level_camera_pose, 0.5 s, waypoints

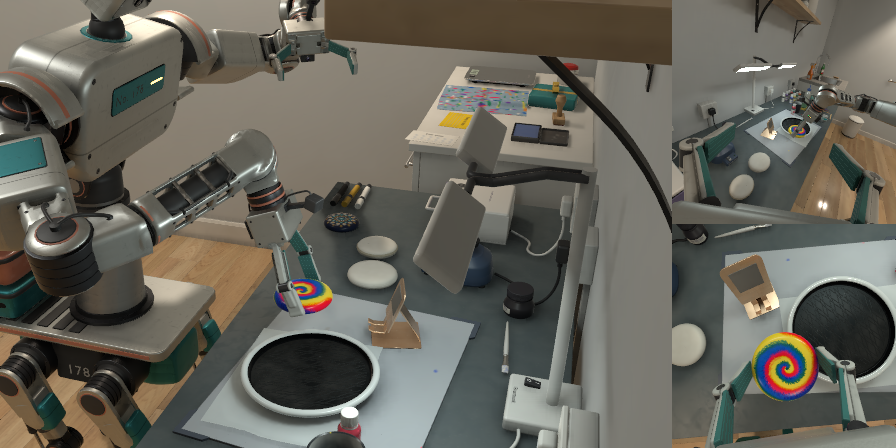R -52 721 1180, 33 94 -8, -22 0 -98, 103. L -34 439 1592, 20 29 -93, -98 4 -20, 144. Camera 816, 0 44 90, 100 -1 0
R487680545533594492478500402103 L492610648520529407402504480144

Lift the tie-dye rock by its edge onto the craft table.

R491685600533594503507501400090
